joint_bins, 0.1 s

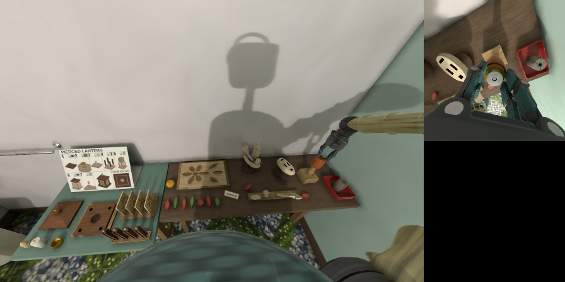R joints 141 62 -2 86 -59 -50 -142, 636 -751 260, 2 1 -100, -69 -73 -2, 39. Torso joints 844. Camera 132 -13 918, 72 -6 -69, -9 -100 0

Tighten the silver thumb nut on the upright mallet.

129 129 128 129 126 127 128 40 128
